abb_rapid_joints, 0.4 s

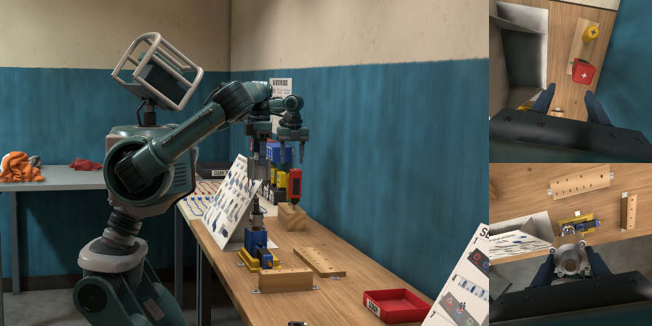R joints 127 6 -93 90 -54 92 -116, 353 52 311, 0 0 -100, 32 -95 0, 57. L joints 130 63 -116 85 106 -102 -58, 455 421 264, 0 1 -100, 98 21 0, 56. Torso joints 357. Base. Camera 433 -1677 548, -7 99 -14, 100 7 2
T_ROB_R: MoveAbsJ [126.9,6.5,-92.7,89.6,-53.6,91.7,-115.7], vmax, fine, tool0;
T_ROB_R: g_MoveTo 56.5;
T_ROB_L: MoveAbsJ [130.4,63.3,-116.4,85.2,105.9,-102.1,-58.3], vmax, fine, tool0;
T_ROB_L: g_MoveTo 55.8;
Set_torso [356.7];
Set_base [0.0,0.0,0.0];

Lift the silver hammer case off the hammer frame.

T_ROB_R: MoveAbsJ [127.0,14.9,-94.1,84.0,-55.0,98.8,-127.8], vmax, fine, tool0;
T_ROB_R: g_MoveTo 46.6;
T_ROB_L: MoveAbsJ [137.1,61.7,-115.8,102.1,113.7,-102.4,-38.6], vmax, fine, tool0;
Set_base [-0.1,-0.2,0.0];
